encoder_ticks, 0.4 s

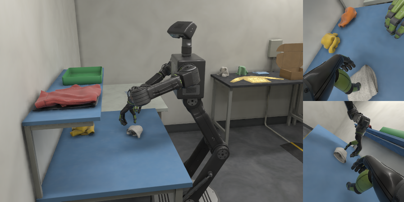R joints 4 72 -41 118 132 -22 -87, 341 -175 892, 21 44 -87, 36 80 49, 42, tips 15 18 125, 21 75 125, 4 76 125, -13 76 122, -28 78 110. L joints 77 27 -101 113 50 -72 73, 393 23 890, -23 9 -97, -90 35 25, 51, tips 14 -14 124, 21 -80 125, 4 -80 125, -13 -80 122, -28 -82 110. Torso joints 477. Base. Camera 359 1653 1574, -6 -95 -31, -100 7 -1
2093,2870,1587,3393,3554,1800,1057,42,15,18,125,21,75,125,4,76,125,-13,76,122,-28,78,110,2921,2352,902,3334,2619,1230,2879,51,14,-14,124,21,-80,125,4,-80,125,-13,-80,122,-28,-82,110,477,0,0,2048

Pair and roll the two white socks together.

2093,2869,1587,3392,3554,1799,1057,42,15,18,125,21,75,125,4,75,125,-13,76,122,-28,78,110,2911,2385,895,3418,2511,1213,2944,58,15,-11,124,21,-83,125,4,-83,125,-13,-83,122,-28,-86,109,477,0,0,2048
